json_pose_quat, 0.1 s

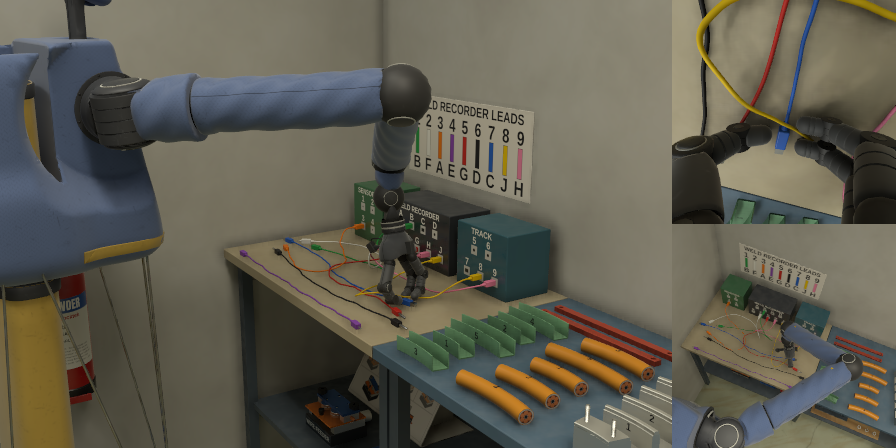R 701 -362 7, 4 -19 -98, 96 29 -2, 27, tips 0 -26 159, 15 24 160, -15 24 160. Base. Camera -502 -1916 739, 52 81 -26, 84 -55 -2
{"arm": {"position": [0.701, -0.362, 0.007], "rotation": [0.074, 0.591, 0.801, -0.066], "gripper": 0.027, "thumb": [0.000, -0.026, 0.159], "index": [0.015, 0.024, 0.160], "middle": [-0.015, 0.024, 0.160]}, "base": [0.000, 0.000, 0.000]}

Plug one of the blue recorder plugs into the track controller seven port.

{"arm": {"position": [0.701, -0.361, 0.008], "gripper": 0.028, "index": [0.015, 0.026, 0.160]}}
